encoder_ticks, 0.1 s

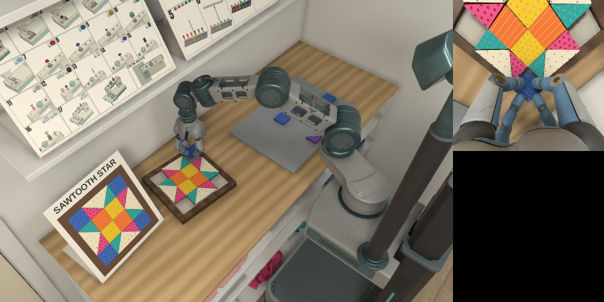R joints 24 -52 53 60 0 66 37, 659 176 68, 0 0 -100, 99 -14 0, 29, tips 0 -24 158, 23 0 158, 0 25 158, -25 0 158. Torso joints 531. Base. Camera -102 852 1229, 43 -49 -76, -76 -65 -1
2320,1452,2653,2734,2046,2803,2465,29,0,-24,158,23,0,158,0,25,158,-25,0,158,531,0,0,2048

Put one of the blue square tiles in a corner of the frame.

2321,1451,2654,2736,2046,2799,2469,14,0,-20,156,16,0,155,0,19,155,-19,0,155,531,0,0,2048
